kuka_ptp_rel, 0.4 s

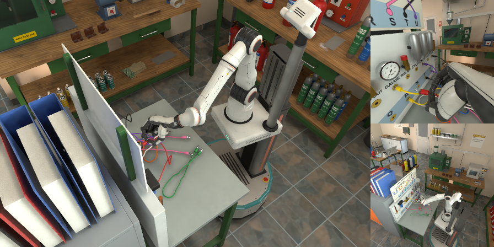R joints -22 3 129 110 -48 0, 643 76 209, 62 18 -77, 36 -93 7, 0, tips 26 55 155, 28 74 158, 9 64 89, -14 61 79, -31 59 72. Torso joints 540. Base. Camera 831 953 1409, -26 -58 -77, -92 39 1

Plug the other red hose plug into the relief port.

PTP_REL {A1 4.61, A2 7.82, A3 -10.25, A4 9.85, A5 -1.11, A6 -5.71}
